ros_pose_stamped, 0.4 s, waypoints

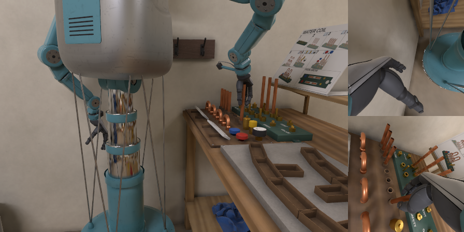R 333 -400 871, -15 0 -99, 97 -21 -15, 22, tips 15 28 124, 21 66 126, 4 65 125. L 70 255 622, -52 0 -85, -85 0 52, 96, tips 15 12 123, 21 -106 124, 4 -106 125. Base. Camera -720 -690 1078, 83 50 -25, 52 -85 0
right_pose: {position: {x: 0.3330, y: -0.4005, z: 0.8707}, orientation: {x: -0.777, y: -0.625, z: 0.058, w: 0.050}}
right_gripper: {position: 0.0222}
right_thumb: {thumb_x: 0.0155, thumb_y: 0.0281, thumb_z: 0.1244}
right_index: {index_x: 0.0215, index_y: 0.0656, index_z: 0.1256}
right_middle: {middle_x: 0.0043, middle_y: 0.0650, middle_z: 0.1253}
left_pose: {position: {x: 0.0704, y: 0.2550, z: 0.6222}, orientation: {x: 0.681, y: -0.681, z: -0.192, w: 0.191}}
left_gripper: {position: 0.0960}
left_thumb: {thumb_x: 0.0151, thumb_y: 0.0120, thumb_z: 0.1231}
left_index: {index_x: 0.0212, index_y: -0.1057, index_z: 0.1242}
left_middle: {middle_x: 0.0041, middle_y: -0.1062, middle_z: 0.1253}
base: {forward: 0.0000, left: 0.0000, turn_left: 0.000}

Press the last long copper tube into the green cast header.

right_pose: {position: {x: 0.3334, y: -0.4009, z: 0.8606}, orientation: {x: -0.777, y: -0.625, z: 0.058, w: 0.049}}
right_gripper: {position: 0.0080}
right_thumb: {thumb_x: 0.0148, thumb_y: 0.0336, thumb_z: 0.1244}
right_index: {index_x: 0.0215, index_y: 0.0564, index_z: 0.1256}
right_middle: {middle_x: 0.0043, middle_y: 0.0563, middle_z: 0.1253}
left_pose: {position: {x: 0.0706, y: 0.2548, z: 0.6221}, orientation: {x: 0.681, y: -0.681, z: -0.191, w: 0.190}}
base: {forward: -0.0002, left: 0.0000, turn_left: 0.000}
